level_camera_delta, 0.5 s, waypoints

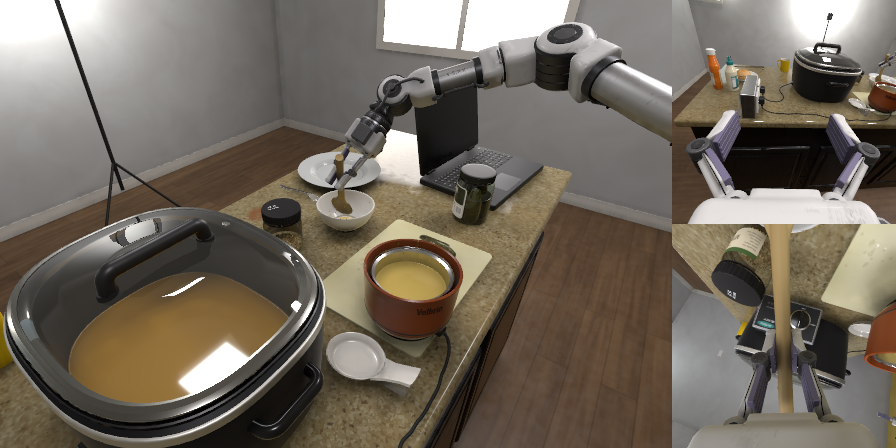R -1 395 763, -58 72 -38, 77 33 -54, 13. L 95 313 -243, -73 7 68, 68 -7 73, 96. Camera 587, 0 55 83, 100 1 0

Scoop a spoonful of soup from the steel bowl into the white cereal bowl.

R500500500500500500487 L500500499500500500500
